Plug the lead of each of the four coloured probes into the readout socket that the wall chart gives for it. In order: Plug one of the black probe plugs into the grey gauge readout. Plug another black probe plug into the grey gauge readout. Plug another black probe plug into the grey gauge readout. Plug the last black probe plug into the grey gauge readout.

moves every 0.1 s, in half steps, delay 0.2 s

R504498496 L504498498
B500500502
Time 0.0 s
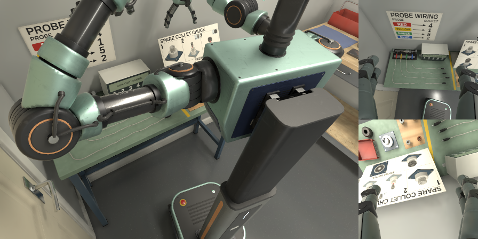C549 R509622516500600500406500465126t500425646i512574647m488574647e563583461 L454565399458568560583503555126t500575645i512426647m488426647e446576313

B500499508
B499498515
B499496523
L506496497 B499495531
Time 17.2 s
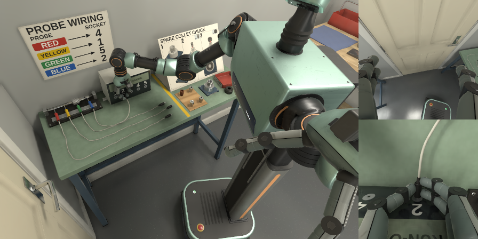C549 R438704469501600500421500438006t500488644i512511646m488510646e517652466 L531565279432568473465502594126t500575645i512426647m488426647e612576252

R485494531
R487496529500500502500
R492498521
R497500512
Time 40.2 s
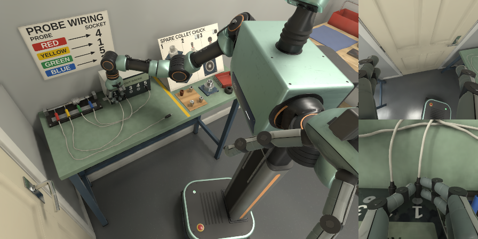C549 R430704462500600499422499438006t500488645i512511646m488511646e510648459 L531565280432568473466502594126t500575645i512426647m488426647e612576252

R495498514502500500500t500524487i500479490m500480490
R492496519504500500500
R490494523
R489494527i500479489
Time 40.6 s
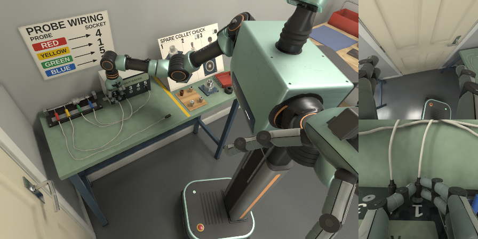C549 R429704463500600499422500438006t500488644i512511646m488511646e509647459 L530565280432568473466502594126t500575645i512426647m488426647e612576252

R487494531
R487494531t500524486i500480490
hold
hold
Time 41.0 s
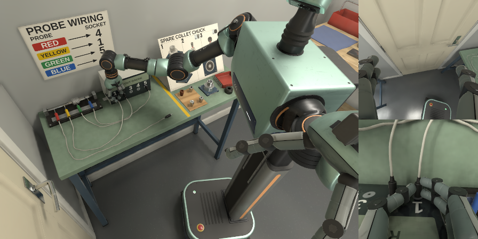C549 R429704464500600501422500438006t500488644i512511646m488511646e508645459 L531565279432568473466502594126t500575645i512426647m488426647e612575252

R494498518
R499500508
R502500502
R504500498
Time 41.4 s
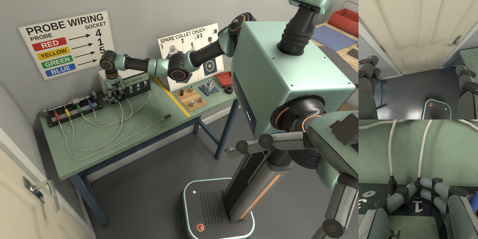C549 R429704464499600501422500438005t500489644i512511646m488511646e508646459 L531565279432568473466502594126t500575645i512426647m488426647e613575252

R506500499
hold
R504500500
hold
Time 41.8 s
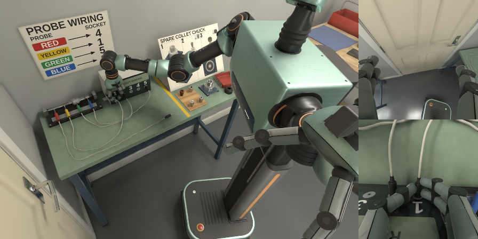C549 R429704464499600501422500438005t500489644i512511646m488511646e509647459 L530565280432568473466503594126t500575645i512426647m488426647e612575252

hold
Rt500518490i500485493m500485493
Rt500506497i500495498m500495498
Rt500499500i500501500m500501500
Rt500498500i500502500m500502500
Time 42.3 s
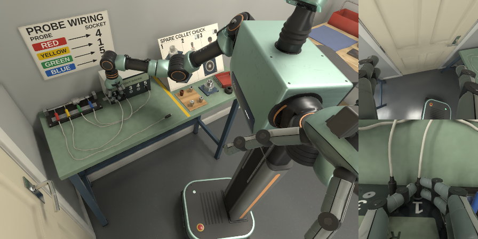C549 R429704464499600501422500438005t500489644i512511646m488511646e509647459 L530565280432568473466503594126t500575645i512426647m488426647e612576252

Rt500497500i500503500m500503500
Rt500496500i500504500m500504500
hold
Ri500504500m500504500
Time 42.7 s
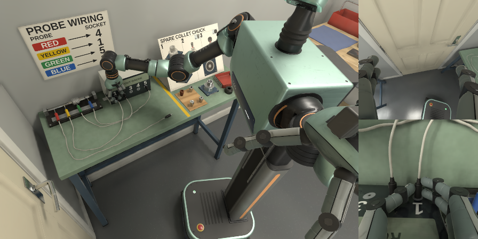C549 R429704464500600501422500438010t500486644i512513646m488513646e509647458 L530565280432568473466503594126t500575645i512426647m488426647e612576252

R502494500t500498501i500503500m500503500
R507480495t500497501i500503500m500503500
R511466489500502500500t500496501i500503500m500503500
R516462481500508500500
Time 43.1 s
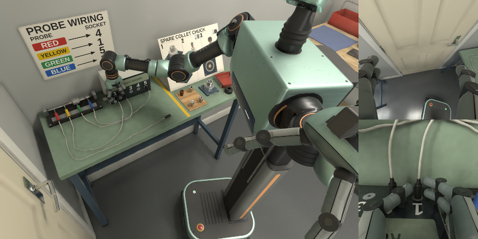C549 R429704464500600501422500438018t500482644i512518646m488518646e509647458 L530565280432568473466503594126t500575645i512426647m488426647e612576252

R521466474500514500500t500497500i500503500m500503500
R529476465498526498500
R540482458498536498500t500498500
R556492463500546500500
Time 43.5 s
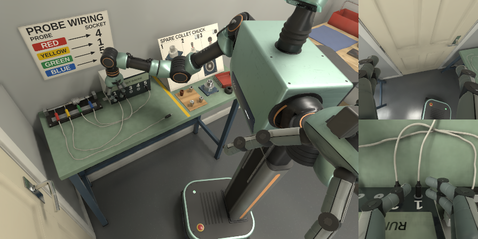C549 R432697459499600501418500442025t500479645i512521646m488521646e511649458 L530565280432568473466503594126t500575645i512426647m488426647e612576252

R567500474500550500500t500498500i500501500m500501500
R576506485498552498500
R583508492498554498500i500502500m500502500
R583510494500552500500m500501500
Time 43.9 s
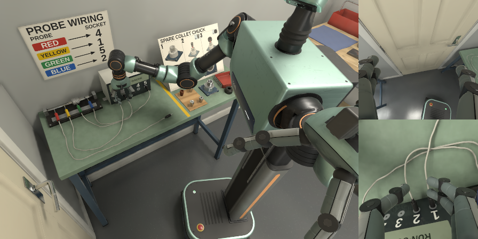C549 R443695452500600501404500471028t500477645i512522646m488522646e520657457 L530565280432568473466503594126t500575645i512426647m488426647e612576252

R583512494500552500500t500499500m500501500
R581512491498552498500m500501500
R581510491498554498500t500499500i500501500
R583510492498554498500m500501500
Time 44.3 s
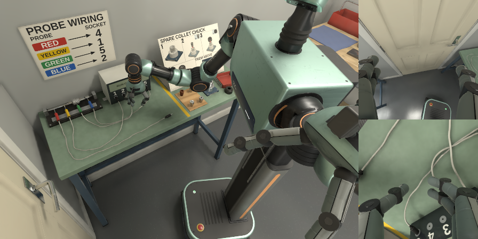C549 R461698450500600501401500511031t500475645i512524646m488523646e536664460 L530565280432568473466503594126t500575645i512426647m488426647e612576252

R583512494498552500500t500499500i500501500m500501500
R581512493500552500500
R577510493500550498500t500499500i500501500m500501500
R567508494498542498500
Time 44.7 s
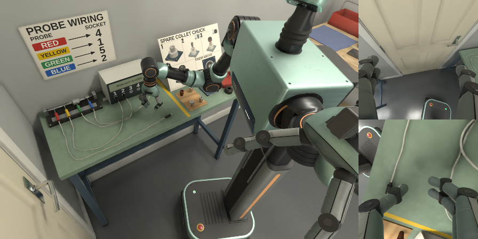C549 R478700448500600500412500548033t500474645i512525646m488525646e552667465 L530565280432568473466503594126t500575645i512426647m488426647e612575252

R555508495498536500500
R538504498500526500500
R526502498500516498500
R514502499500508498500
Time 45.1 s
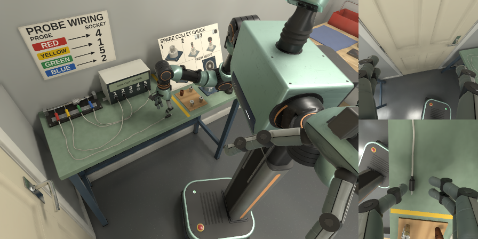C549 R493702446500600499433501574035t500474645i512525646m488525646e566667468 L530565280432568473466503594126t500575645i512426647m488426647e612575252

R508502499500504500500
hold
R502500502500502500500
hold
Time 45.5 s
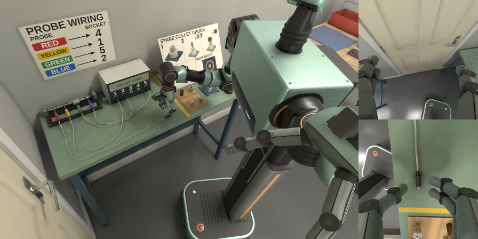C549 R497703446501600500439501579035t500473645i512526646m488525646e569667468 L530565280432568473466503594126t500575645i512426647m488426647e612575252

hold
hold
hold
R502508500t500505500i500495500m500495500
R502518500500498500500
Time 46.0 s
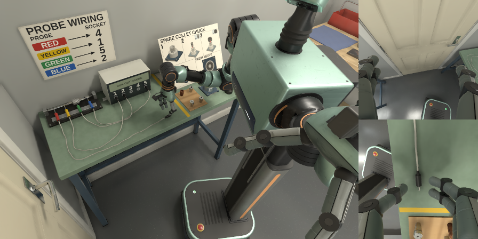C549 R497703446501600500440501580035t500473645i512526646m488525646e569667468 L530565280432568473466503594126t500575645i512426647m488426647e612575252

R502522500m500495500
R502520502m500498500
R502520502500498502500t500508497i500494498m500494498
R502520502t500502500i500498500m500498500
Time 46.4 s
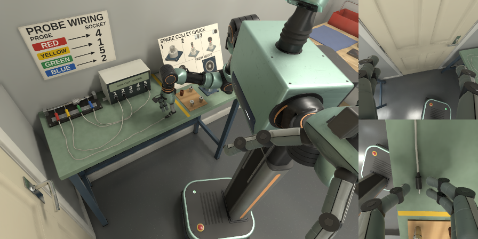C549 R497707446501600500439501580025t500478645i512521646m488521646e570667467 L530565280432568473466503594126t500575645i512426647m488426647e612575252

R500522500t500506498i500495499m500495499
R500524500t500499501i500501501m500500501
R504524502t500497501m500502501
R506520503
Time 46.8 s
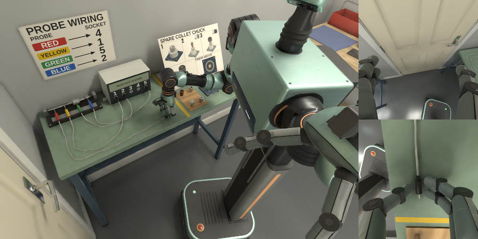C549 R497712446500600500439500579016t500483644i512517646m488516646e572667466 L530565280432568473466503594126t500575645i512426647m488426647e612575252

R504512500t500498501
Rt500502501i500497501m500497501
Rt500503501
Ri500496500m500496500
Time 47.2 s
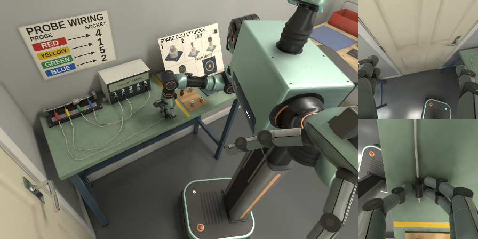C549 R497714446499600500439500579019t500482645i512518646m488518646e574667465 L531565280432568473466502594126t500575645i512426647m488426647e612575251

Rt500505500i500495500m500495500
Rt500505500i500495500m500495500
Ri500495500m500495500
Rt500499500i500498500m500500501
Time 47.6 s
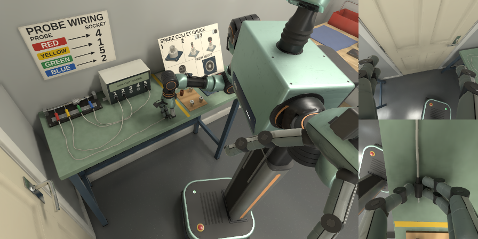C549 R497714445500600500439500579012t500484645i512514647m488514646e574668464 L531565280432568473466502594126t500575645i512426647m488426647e612576251

Rt500509496i500493497m500494497
Rt500519491i500486494m500487494
Rt500526486i500481491m500481491
Rm500483492
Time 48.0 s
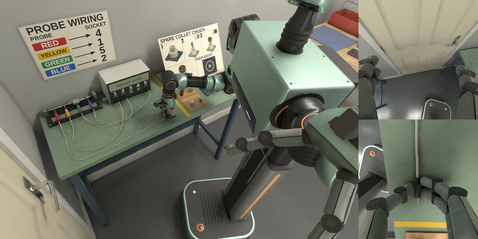C549 R497714445500600500439500579009t500486645i512511646m488511646e574668465 L531565280432568473466502594126t500575645i512426647m488426647e612576251

Rt500523488
Rm500483492
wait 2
R502486502500496498500
R500468502500492498500
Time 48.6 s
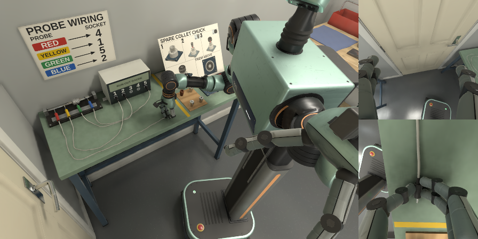C549 R497714445499600500439500579006t500487644i512511646m488511645e574668464 L531565280432568473466502594126t500575645i512426647m488426647e612575252

R491460505500486500500t500521490i500484493m500484493
R485462511500478500500t500516493i500488495m500488495
R478472518500466500500
R472482523500458500500
